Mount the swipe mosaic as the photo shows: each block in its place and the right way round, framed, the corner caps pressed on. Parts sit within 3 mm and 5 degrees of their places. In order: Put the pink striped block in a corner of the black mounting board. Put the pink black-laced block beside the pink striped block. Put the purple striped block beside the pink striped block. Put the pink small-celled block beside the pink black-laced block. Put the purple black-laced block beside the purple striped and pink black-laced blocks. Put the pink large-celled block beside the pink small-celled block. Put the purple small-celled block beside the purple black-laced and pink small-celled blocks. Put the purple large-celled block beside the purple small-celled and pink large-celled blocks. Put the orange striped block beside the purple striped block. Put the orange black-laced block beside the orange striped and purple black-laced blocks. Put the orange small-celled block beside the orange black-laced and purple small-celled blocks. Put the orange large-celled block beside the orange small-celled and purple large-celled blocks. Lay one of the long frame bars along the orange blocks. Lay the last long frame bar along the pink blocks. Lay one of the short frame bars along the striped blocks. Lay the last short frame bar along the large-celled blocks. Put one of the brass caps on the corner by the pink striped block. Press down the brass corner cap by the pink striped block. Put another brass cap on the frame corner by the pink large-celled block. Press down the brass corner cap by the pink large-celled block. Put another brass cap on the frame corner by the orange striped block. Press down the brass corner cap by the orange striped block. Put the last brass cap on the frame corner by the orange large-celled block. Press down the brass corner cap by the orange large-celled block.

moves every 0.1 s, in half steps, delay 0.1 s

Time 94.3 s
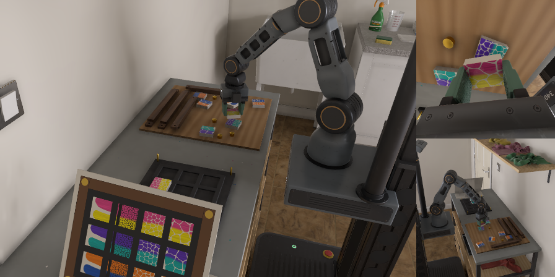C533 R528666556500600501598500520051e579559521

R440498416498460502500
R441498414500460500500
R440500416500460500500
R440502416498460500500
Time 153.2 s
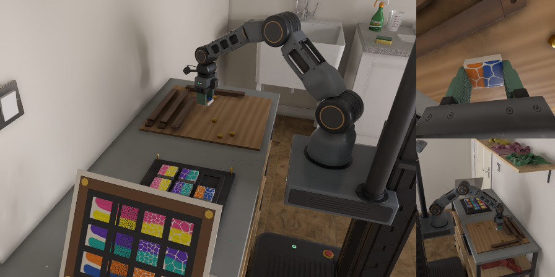C533 R503669586499600501548500587051e560580539

R504488392498536500500
R504492392498538500500
R504494394498540500500
R504496392498540500500
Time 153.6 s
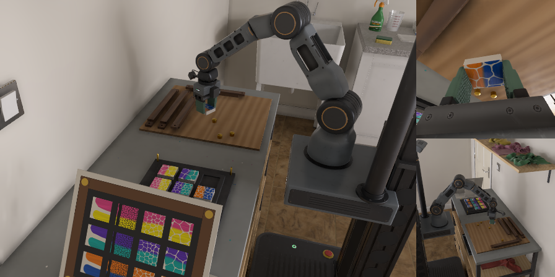C533 R504666562499600501571500571051e564570527

R504498392498538500500
R504498392500538500500
R504498394500538500500
R504500392498538500500
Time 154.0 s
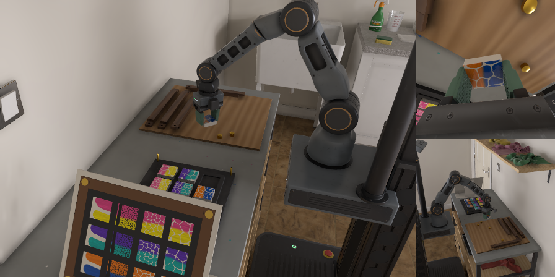C533 R505666539499600501588500547051e567564516

R504502392498538500500
R504504394498540500500
R504504394498540500500
R502506391500538500500
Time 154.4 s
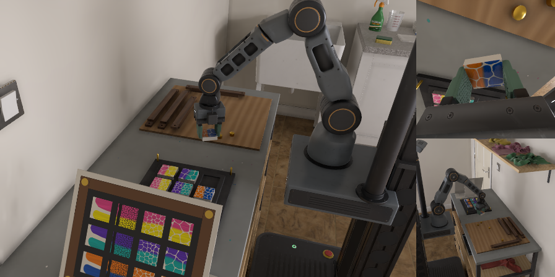C533 R506666515499600500598501520051e569561507

R502506391500538500500
R504510392498538500500
R504512394498538500500
R501516397498532500500
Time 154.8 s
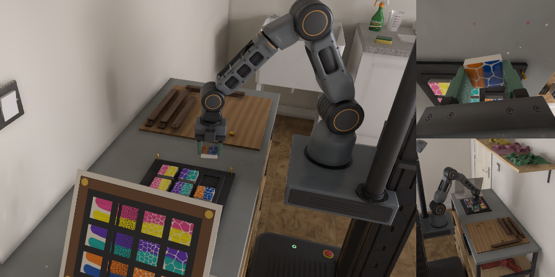C533 R507668491499600500600501491051e570561498

R500518405500524500500
R501518428500514500500
R500516450
R499510476498502500500
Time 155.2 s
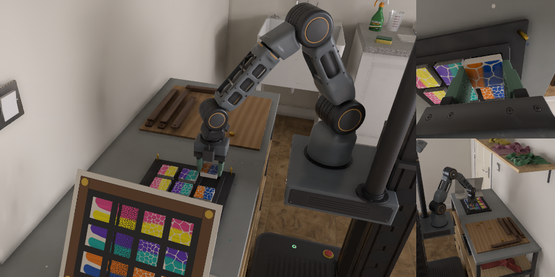C533 R508672473499600501597501476051e567563490

hold
hold
hold
R500514500
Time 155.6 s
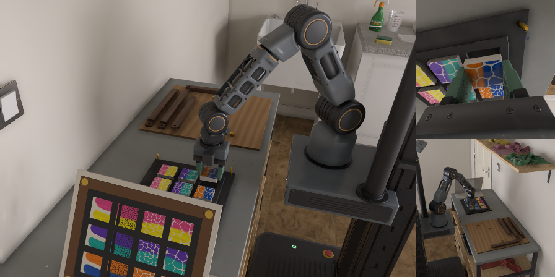C533 R508673471500600500597500476051e566564488

R500526500
R500526500
R500518500500500500510
R500510500500500500507
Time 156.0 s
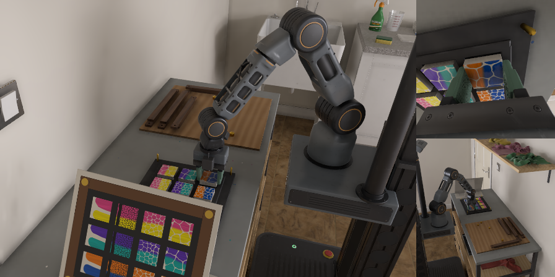C533 R508677471500600500597500476051e564565488

hold
R500500500
hold
hold
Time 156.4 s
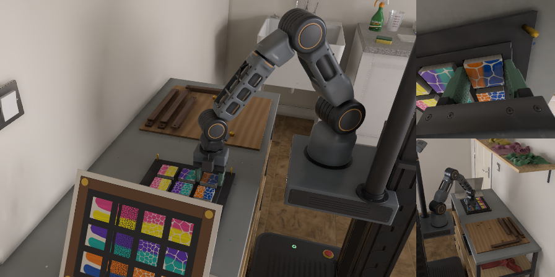C533 R508678471500600500597500476058e563566487

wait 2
R500484500
R499468504500500500480
R493458521
R486458545
